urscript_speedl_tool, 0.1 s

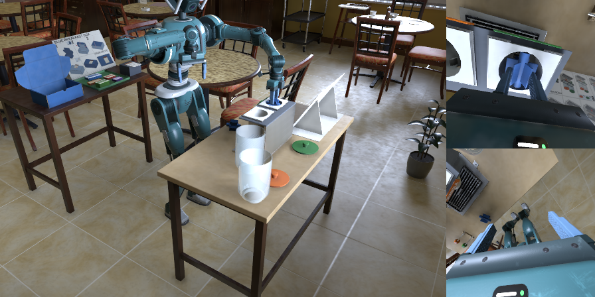R -142 615 1683, 0 100 0, -90 0 -44, 110. L 273 779 1805, 0 100 0, 56 0 83, 34. Base. Camera 1009, 0 51 86, 100 -1 0

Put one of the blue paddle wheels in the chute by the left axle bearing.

speedl(in_tool([0.000, 0.000, 0.000, 0.00, 0.00, 0.00]), a=5) # right
rq_move(0) # right
speedl(in_tool([-0.001, 0.000, 0.083, 0.00, 0.00, 0.00]), a=5) # left
rq_move(255) # left
set_base([0.000, 0.000, 0.00])
